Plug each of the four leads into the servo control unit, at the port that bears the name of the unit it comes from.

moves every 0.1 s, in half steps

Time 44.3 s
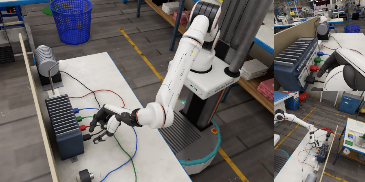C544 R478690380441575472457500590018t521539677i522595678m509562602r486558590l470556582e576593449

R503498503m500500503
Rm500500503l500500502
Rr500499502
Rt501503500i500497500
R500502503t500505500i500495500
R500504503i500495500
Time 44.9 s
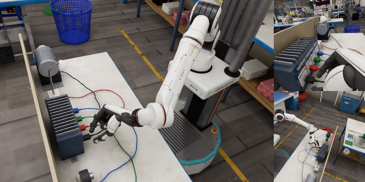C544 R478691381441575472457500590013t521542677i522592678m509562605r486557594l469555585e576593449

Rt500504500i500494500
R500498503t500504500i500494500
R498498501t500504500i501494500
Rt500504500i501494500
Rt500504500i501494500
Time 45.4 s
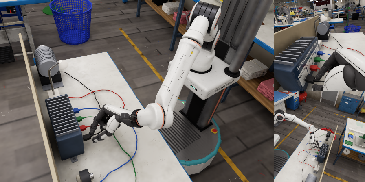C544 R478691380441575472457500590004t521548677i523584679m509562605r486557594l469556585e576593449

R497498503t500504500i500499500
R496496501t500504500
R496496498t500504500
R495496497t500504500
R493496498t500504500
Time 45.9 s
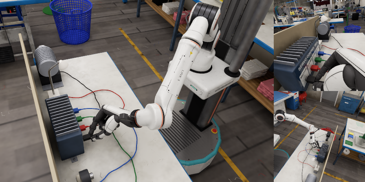C544 R477691380441576472457500590000t522554677i522584679m509562605r486557594l469556585e575594448

R492496497t500504500
R490496495t500504500
R489496493t500503499i501492498l501500499
R486494493t501508496i502484495m500500496r500501496l501501497
R485494492t503514494i504478493r500500496l501501496
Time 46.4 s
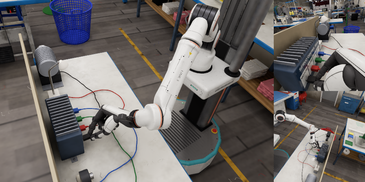C544 R477690380441576473458500591000t521558676i522586679m509562605r486557593l470556584e575595448

R485494489t503516494i504478492m500500495r500500496
R485496489m500500495r500500496l501501496
Rr500500496
Rm500500496r500501496l501501497
Rm500500496r500501496l500501497
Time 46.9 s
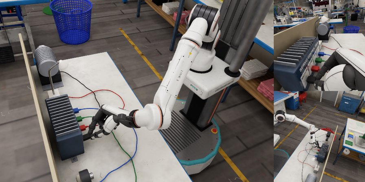C544 R476690380441576473458500591000t520561674i522584678m509563597r486558586l470558578e575595448

Rm500500496r500501496l500500497
R485498489m500500496r500501496l500501497
R484500487m500500496r500501496l500501497
R484500485
Rm500501496r499502498l500501498
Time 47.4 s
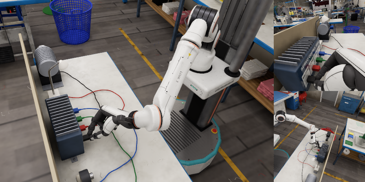C544 R476690379441576473458500591000t521561675i522584678m509563592r486559580l469559573e574596447

hold
R487498490
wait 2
R489498491t502509496i503483494m500499501r500501501l501499501
R494498492t501495500i501495498m500501505r500499502l502497503
R496498495t501480502i500509500m500496510r500498507l501498506
R500496497t501475502i499514500m500498514r500497512l501498507
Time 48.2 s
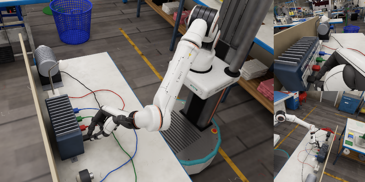C544 R476690379441576473458500591000t521556675i522586678m509563594r486559583l470557575e575596447

R503486500t500478502i499514500
R508472506t500490500i499511500m499501506l500499502
R529452515t500497500i500503500r500500503l500500502
R548434525i500499500l500500502
R560432530l500500502
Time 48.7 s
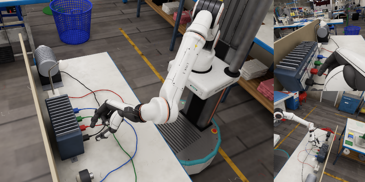C544 R482681380441575471457500590025t521535676i522600678m509562605r486557594l469556582e579587452

R564442535l500500502
R564454532
R557464530l501500502
R549472527l501499501
R539480522l501499501
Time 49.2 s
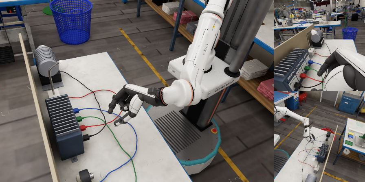C544 R498669388440575471457500590025t521535676i522599678m508562605r486557594l470556584e589575463

R523488515
hold
hold
hold
hold
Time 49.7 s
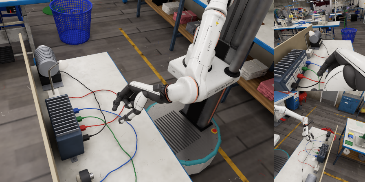C544 R501668390441575472457500590025t521535676i522599678m508562605r486557594l470555585e590574464

hold
hold
hold
hold
hold
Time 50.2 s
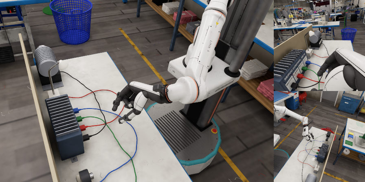C544 R501668390441575472457500590025t521535676i522599678m508562605r486557594l470555585e590574464

hold
hold
hold
hold
hold
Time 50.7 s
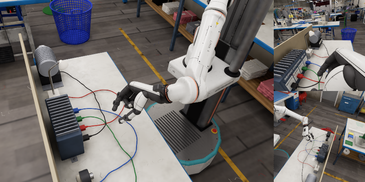C544 R501668390441575472457500590025t521535676i522599678m508562605r486557594l470555585e590574464

done
